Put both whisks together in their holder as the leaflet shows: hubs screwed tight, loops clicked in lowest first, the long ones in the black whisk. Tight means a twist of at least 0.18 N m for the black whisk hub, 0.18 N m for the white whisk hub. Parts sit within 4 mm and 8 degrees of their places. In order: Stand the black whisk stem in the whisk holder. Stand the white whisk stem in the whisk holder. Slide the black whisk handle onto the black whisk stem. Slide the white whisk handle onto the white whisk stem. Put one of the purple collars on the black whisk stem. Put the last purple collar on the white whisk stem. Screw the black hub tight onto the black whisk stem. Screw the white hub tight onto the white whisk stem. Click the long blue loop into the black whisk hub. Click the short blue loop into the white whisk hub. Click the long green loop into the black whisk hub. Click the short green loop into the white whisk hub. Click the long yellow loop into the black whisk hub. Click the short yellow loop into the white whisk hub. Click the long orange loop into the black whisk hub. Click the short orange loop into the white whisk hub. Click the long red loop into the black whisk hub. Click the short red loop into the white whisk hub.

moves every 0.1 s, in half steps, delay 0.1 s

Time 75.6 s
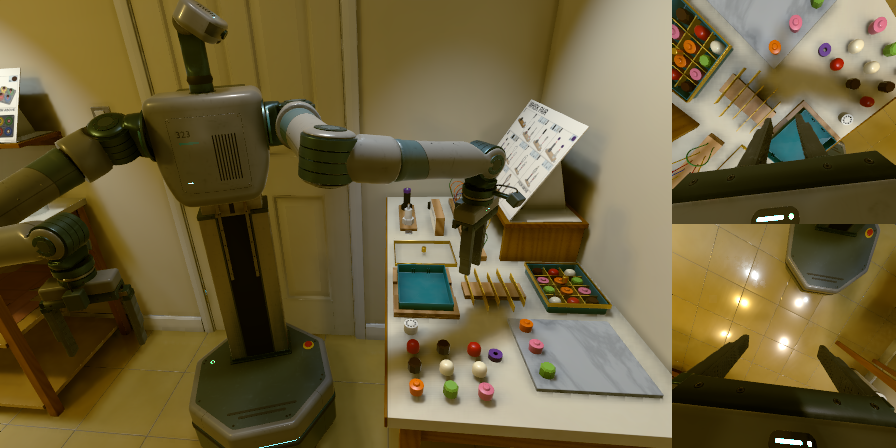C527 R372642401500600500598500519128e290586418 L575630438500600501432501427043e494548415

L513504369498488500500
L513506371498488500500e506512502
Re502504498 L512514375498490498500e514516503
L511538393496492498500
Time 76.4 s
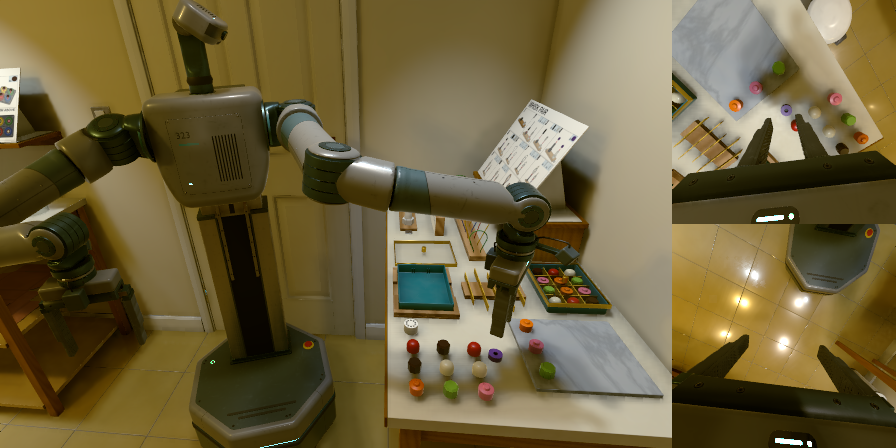C527 R372642401500600500598500519128e290586418 L578640399500600501440500420043e497557416

L500520504
hold
L500500502
hold
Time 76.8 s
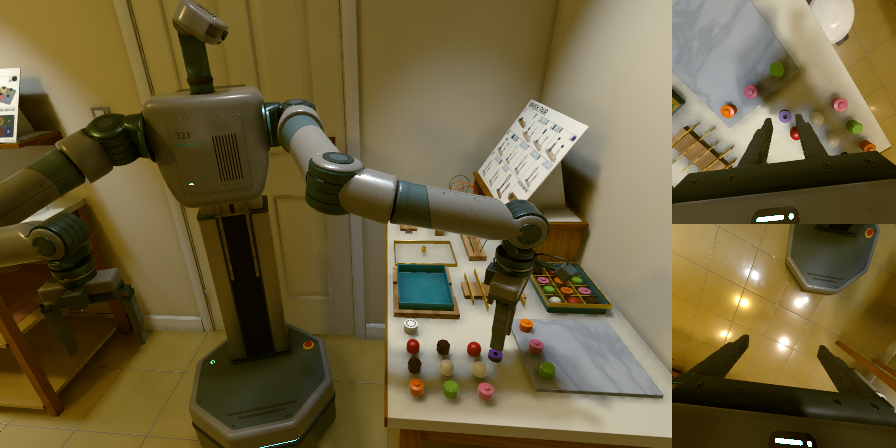C527 R372642401500600500598500519128e290586418 L578646398500600500440500420043e497561416

hold
hold
hold
L498518504
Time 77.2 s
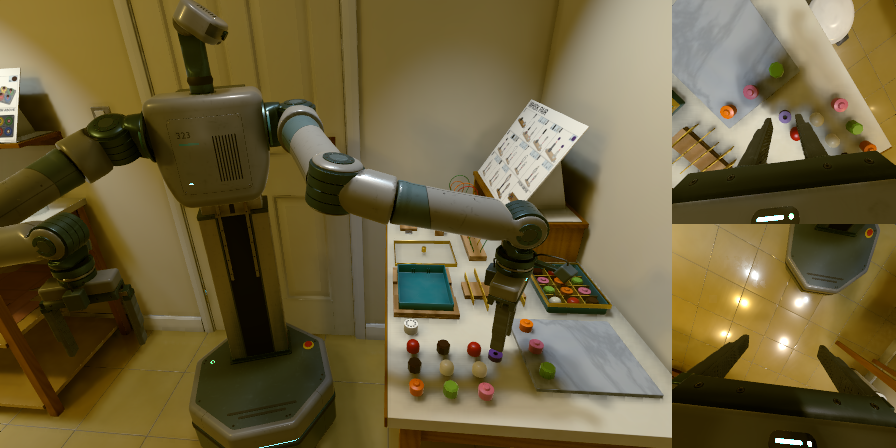C527 R372642401500600500598500519128e290586417 L578646398500600500440500420043e497561416

L496538504
L494554504
L496552504
L496540504e504524504
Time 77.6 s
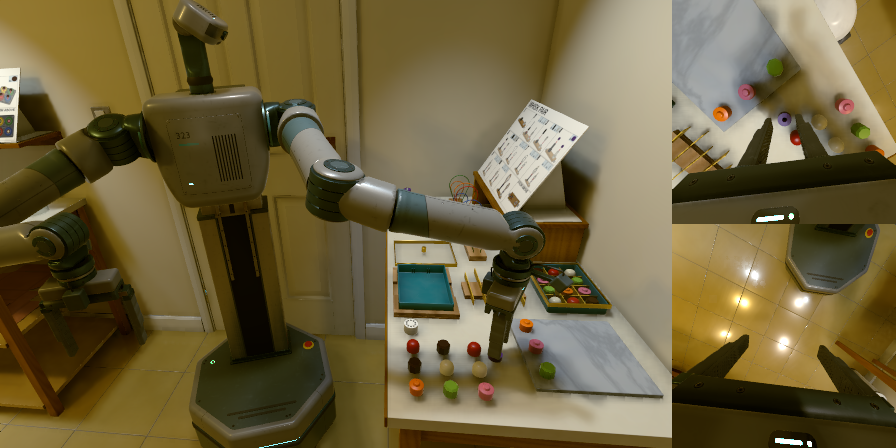C527 R372642401500600500598500519128e290586417 L578653398500600500440500420043e497564416

L498526504498500500500e508510503
L500512502e504506502
Le502508502
hold
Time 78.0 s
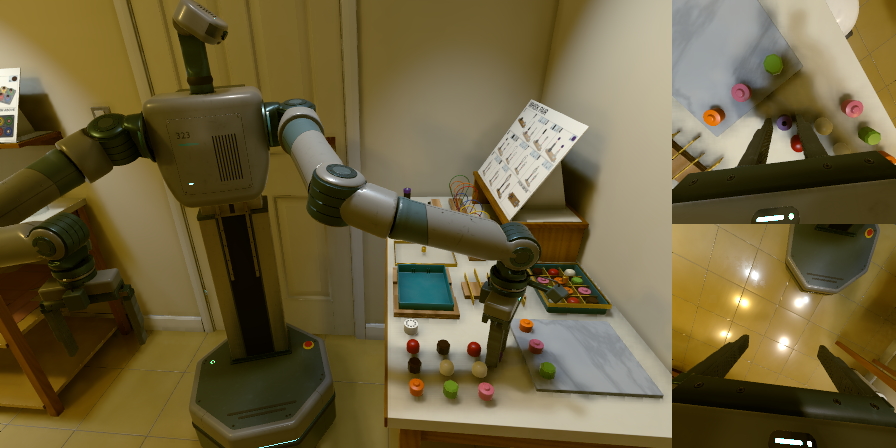C527 R372642401500600500598500519128e290586418 L577658398500600499440500420043e498567417

hold
hold
L498498502500500500460
L498498502500500500460
L500498502500500500460
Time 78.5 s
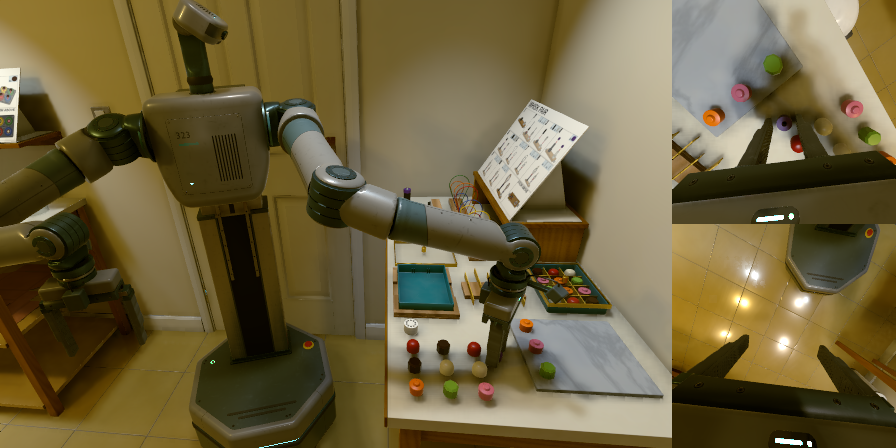C527 R372642401500600500598500519128e290586418 L577658398500600499440500420041e497567417

hold
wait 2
L500474502
L500448504
L498408502e497446492
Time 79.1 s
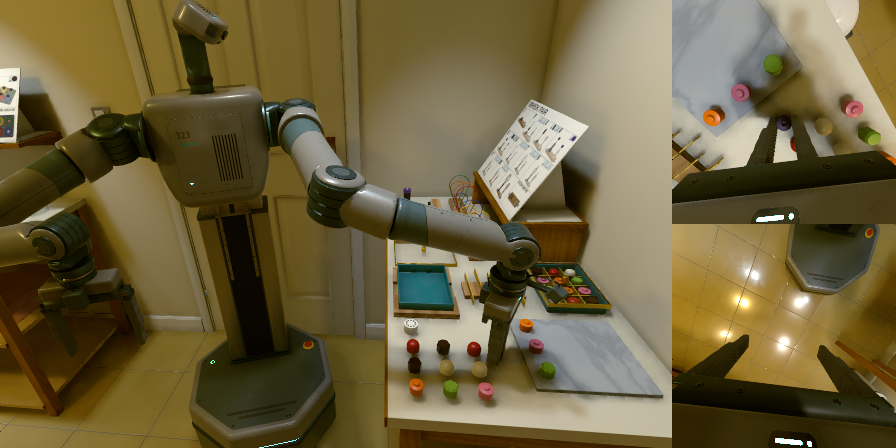C527 R372642401500600500598500519128e290586418 L577657398500600500440500420027e497567417

L498386506e495430492
L496382528
L492398558
L488432593
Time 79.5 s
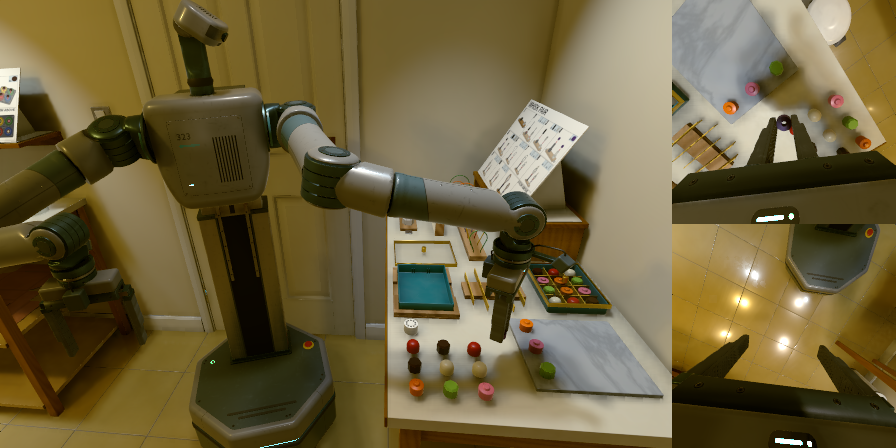C527 R372642401500600500598500519128e290587417 L577640399501600499440500420027e495556415

L484464619
L481488635e490486497
L481496639e500488500
L482500641
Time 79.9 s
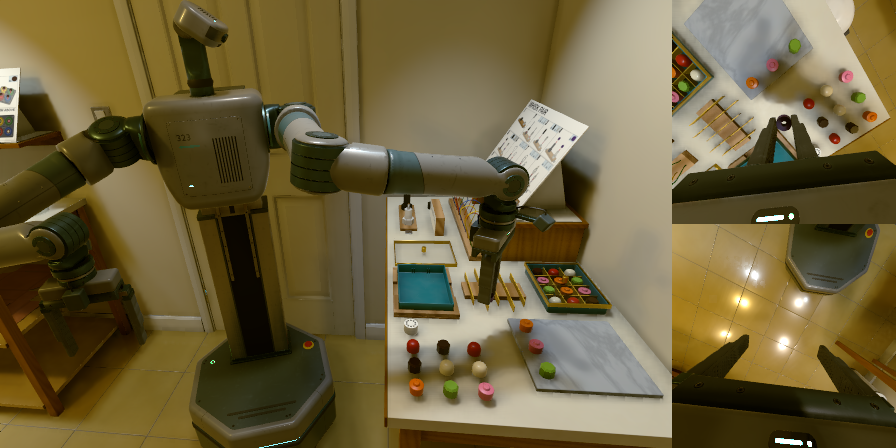C527 R372642401500600500598500519128e290587417 L575631417501600499440499420027e491550415

L482504641
L483500639
L483500639
L482500641e543496511
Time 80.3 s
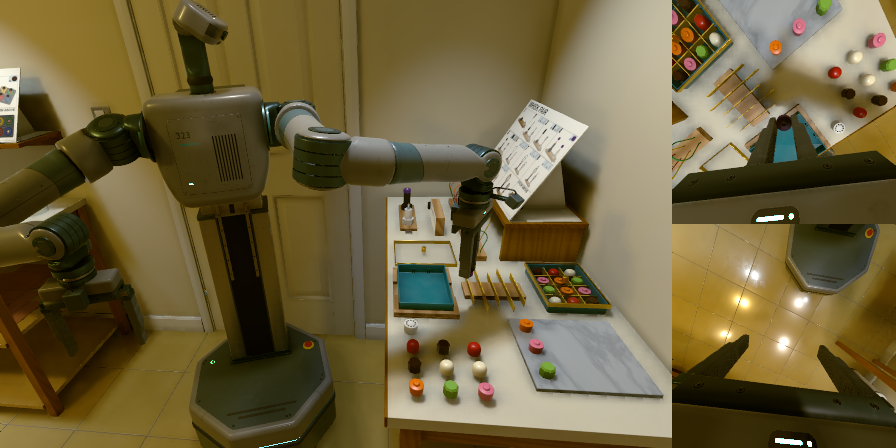C527 R372642401500600500598500519128e290586417 L572631441501600499440499420027e493548415

L482500641e551496513
L482500641e563500518
L482500641
L482500641
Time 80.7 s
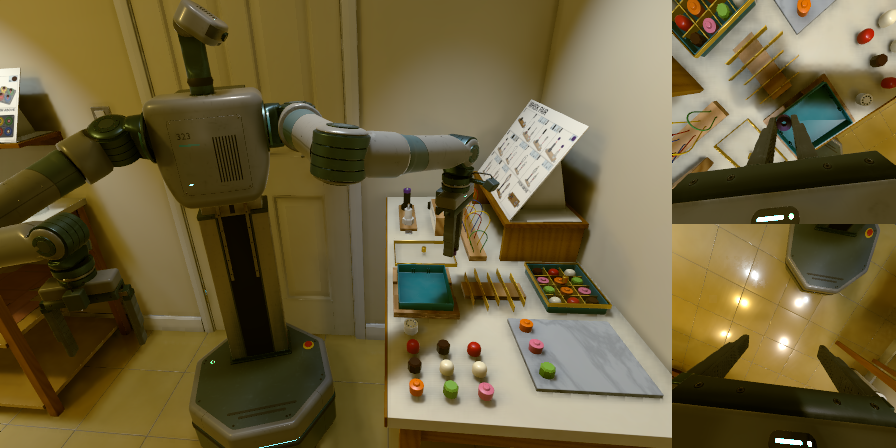C527 R372642401500600500598500519128e290587417 L569631465501600499440499420027e502547417

L483500639
L483498639
L481498639
L481498639
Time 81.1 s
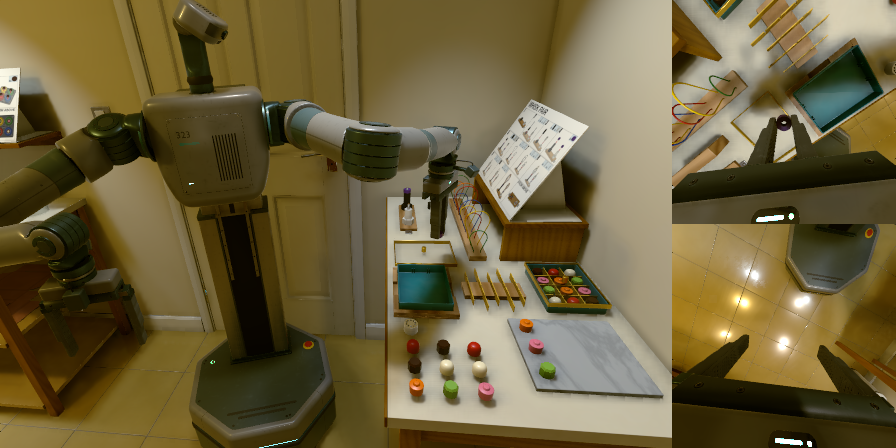C527 R372642401500600500598500519128e290586418 L566631489500600499440499420027e517549423

L481500639
L483500639
L483500639
L481498639
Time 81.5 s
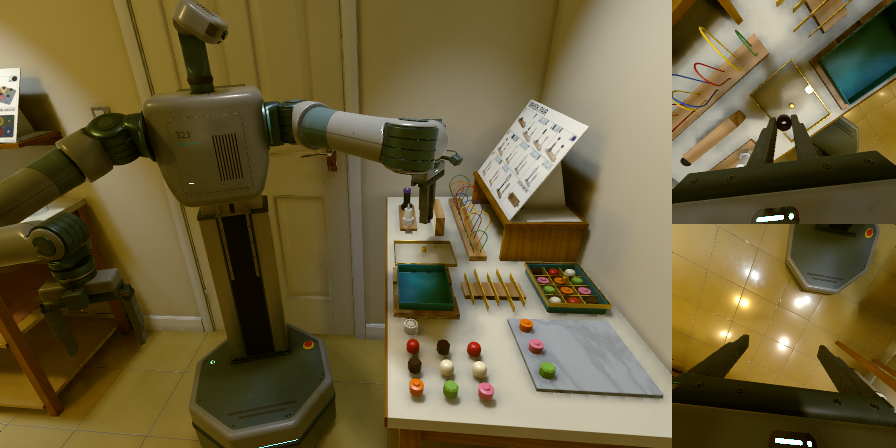C527 R372642401500600500598500519128e290586418 L563631513500600499440499420027e537550435

L481498639e605520609
L481498639e598520621
L481498635e588522622
L482498615
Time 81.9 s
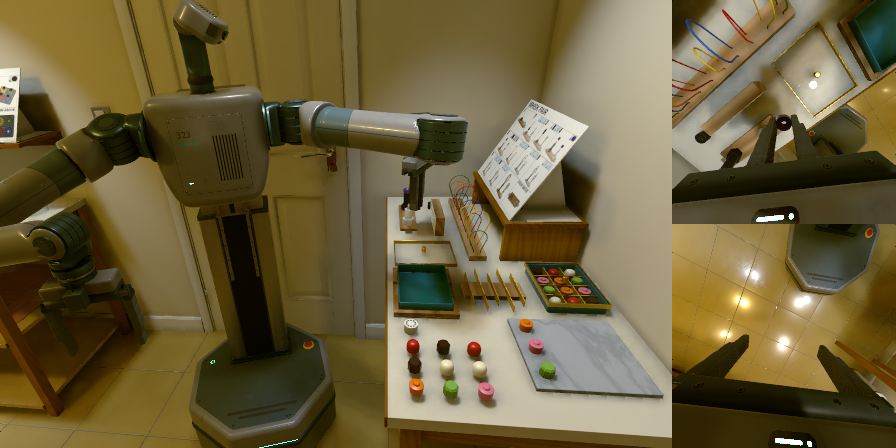C527 R372642401500600500598500519128e290586418 L560631537500600499440499420027e556553455

L486498589
L491498551
L494498524
hold
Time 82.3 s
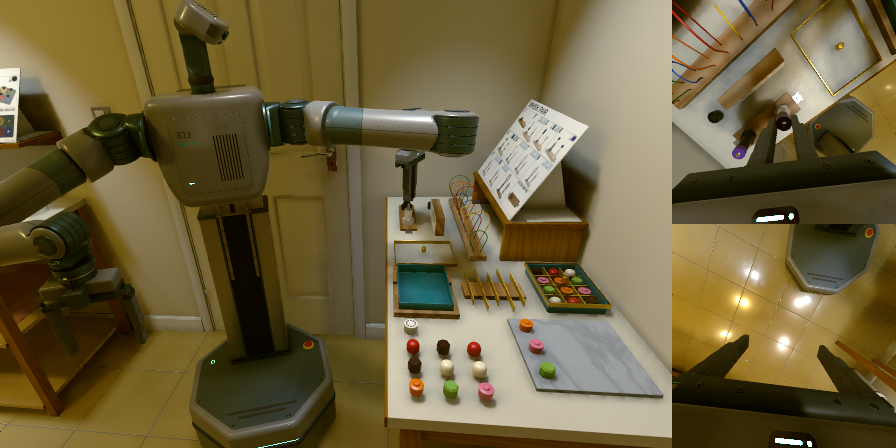C527 R372642401500600500598500519128e290586417 L557631554500600499440499420027e567555472

hold
hold
L500508500
L500518498
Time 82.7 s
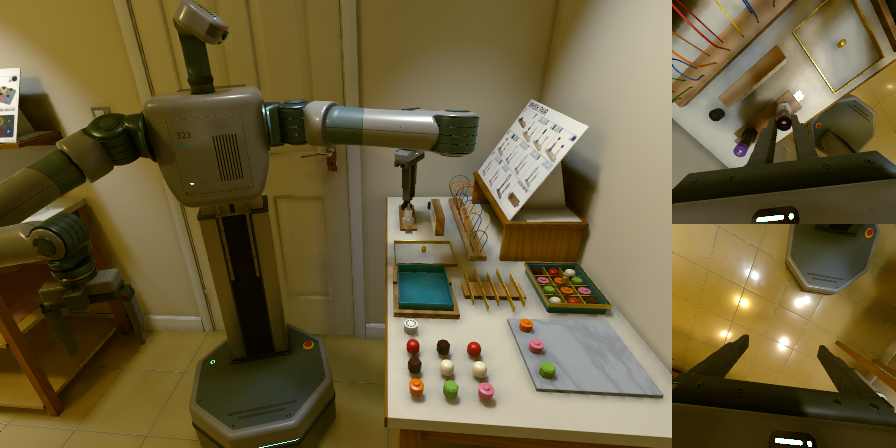C527 R372642401500600500598500519128e290586417 L557631555500600500440500420027e567555472

L500522498
L500518500
L498514502
L498516502
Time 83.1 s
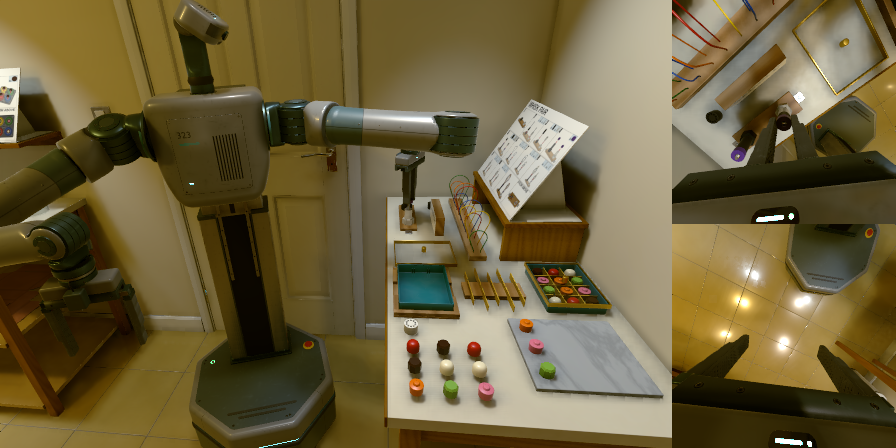C527 R372642401500600500598500519128e290586417 L557635554500600499440500420027e567555472

L498522502
L498526502
L498522502
L498516502
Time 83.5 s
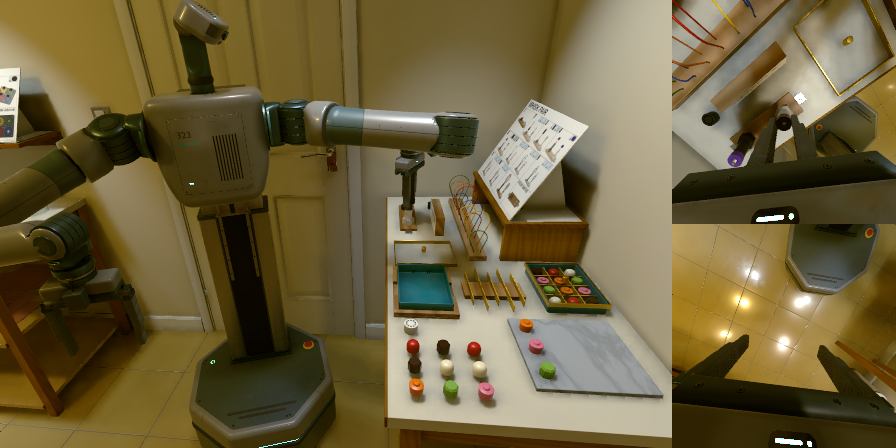C527 R372642401500600500598500519128e290586417 L557639554500600499440500420027e567556473

hold
L498502502500500500513
hold
hold
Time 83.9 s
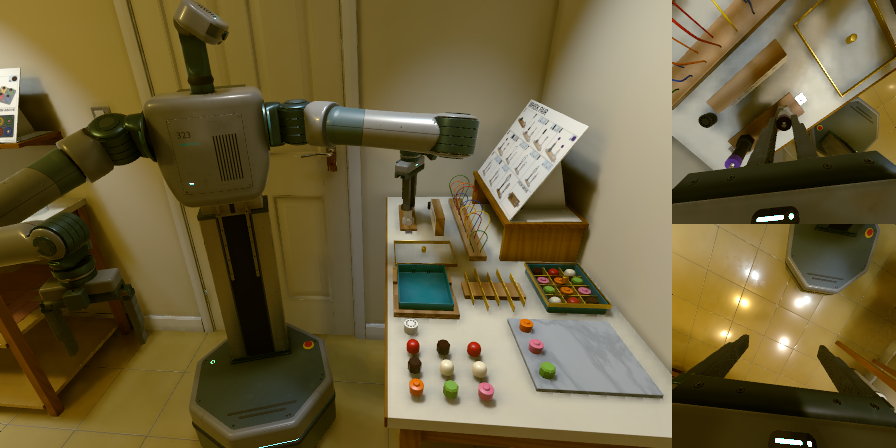C527 R372642401500600500598500519128e290586417 L557641554500600500440500420038e567557473

hold
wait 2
L498478502
L502456504500500500506
L515436519
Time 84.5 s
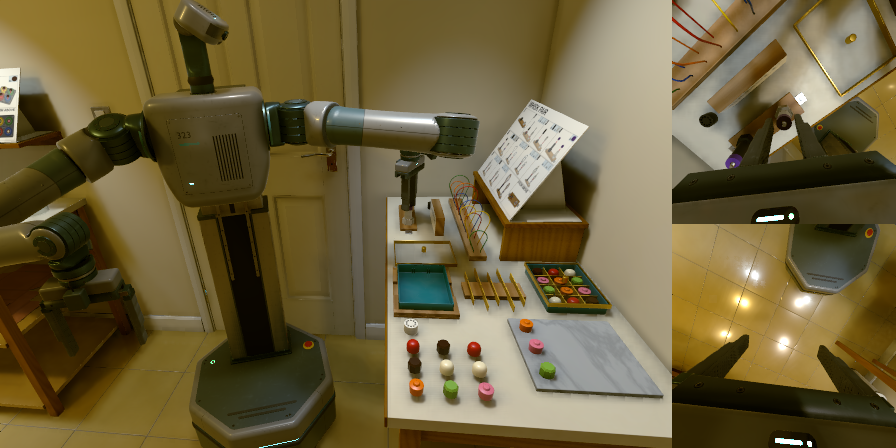C527 R372642401500600500598500519128e290586417 L557639554500600500440500420040e567557473

L529434540e512490525
L550452565e524496556
L564478585e531500576
L574500593e532502586
